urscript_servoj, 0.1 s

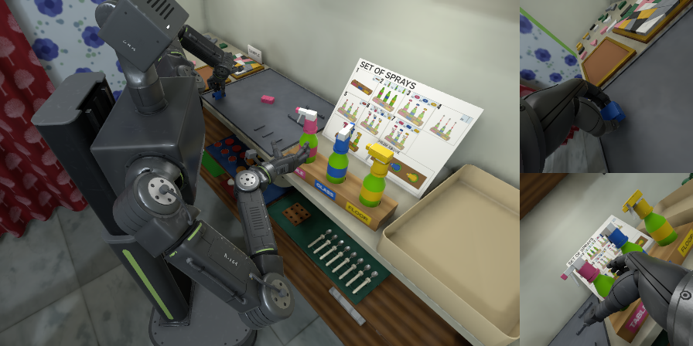R joints 45 24 -90 131 143 61 -13, 367 132 984, 20 98 0, 98 -20 0, 81, tips 13 -11 103, 18 89 104, 3 89 105, -10 90 102, -23 85 87. L joints 48 125 -94 113 59 -65 131, 106 655 861, -1 0 -100, 56 -83 0, 23, tips 13 -21 104, 19 -56 105, 5 -56 105, -8 -34 51, -17 -33 46. Torso joints 681. Base. Camera 285 -564 1569, -1 70 -71, 100 -2 -4
servoj([0.7823, 0.4253, -1.5729, 2.2839, 2.4875, 1.0633, -0.2329]) # right
rq_move(0) # right
set_thumb([0.013, -0.011, 0.103]) # right
set_index([0.018, 0.089, 0.104]) # right
set_middle([0.003, 0.089, 0.105]) # right
set_ring([-0.010, 0.090, 0.102]) # right
set_little([-0.023, 0.085, 0.087]) # right
servoj([0.8419, 2.1767, -1.6487, 1.9751, 1.0359, -1.1277, 2.2920]) # left
rq_move(182) # left
set_thumb([0.013, -0.021, 0.104]) # left
set_index([0.019, -0.056, 0.105]) # left
set_middle([0.005, -0.056, 0.105]) # left
set_ring([-0.008, -0.034, 0.051]) # left
set_little([-0.017, -0.033, 0.046]) # left
set_torso([0.681])
set_base([0.000, 0.000, 0.0000])

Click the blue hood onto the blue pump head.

set_index([0.018, 0.091, 0.104]) # right
set_little([-0.023, 0.087, 0.086]) # right
servoj([0.8371, 2.2152, -1.6018, 1.9929, 1.0716, -1.1509, 2.2505]) # left
rq_move(229) # left
set_thumb([0.015, -0.046, 0.095]) # left
set_index([0.018, -0.044, 0.101]) # left
set_middle([0.005, -0.043, 0.100]) # left
set_base([0.000, 0.000, -0.0002])
